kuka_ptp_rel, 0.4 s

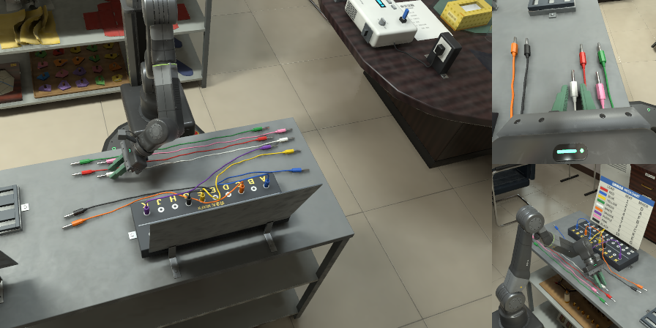R joints 5 27 106 -57 59 -60, 473 -233 18, 0 -72 -70, -100 0 1, 23. Torso joints 227. Base. Camera 1375 -250 1232, -54 29 -79, 33 94 12

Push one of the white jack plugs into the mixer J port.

GRIP(0.0)
